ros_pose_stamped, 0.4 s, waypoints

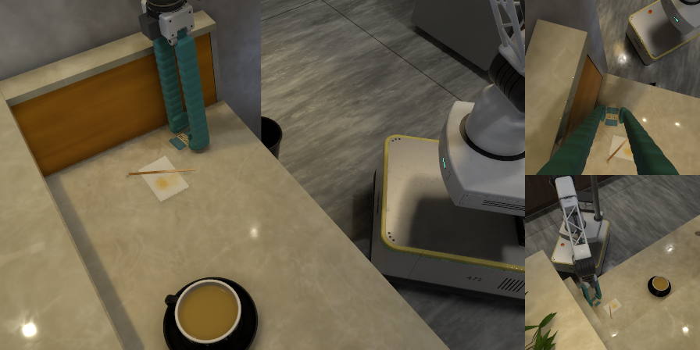R 857 385 835, 0 0 -100, -80 59 0, 46. Camera 557 1057 1570, 12 -61 -78, -98 -19 0
pose: {position: {x: 0.8566, y: 0.3848, z: 0.8349}, orientation: {x: -0.450, y: 0.893, z: 0.000, w: 0.001}}
gripper: {position: 0.0456}

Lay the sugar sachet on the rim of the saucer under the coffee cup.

pose: {position: {x: 0.8562, y: 0.3850, z: 0.8327}, orientation: {x: -0.450, y: 0.893, z: 0.000, w: 0.000}}
gripper: {position: 0.0293}
